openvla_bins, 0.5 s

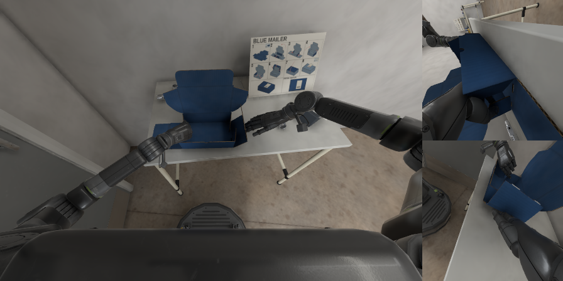R 261 -28 665, 14 56 82, -96 -13 25, 30, tips 56 104 75, 27 143 97, 4 153 102, -17 145 97, -40 123 85. L -128 -67 683, -10 -54 84, -100 7 -7, 0, tips 16 -40 124, 17 -52 125, 7 -45 62, -10 -43 56, -22 -41 51. Base. Head 0 55. Camera 587, 0 -54 -84

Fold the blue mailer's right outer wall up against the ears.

117 114 109 123 147 116 80 128 128 128 128 129 127 128 128 128 128 128 128 128 128 128 127 128 128 128 128 128 1 128 128 128 128 128 128 128 128 128 128 128 128 128 128 128 128 128 128 128 128
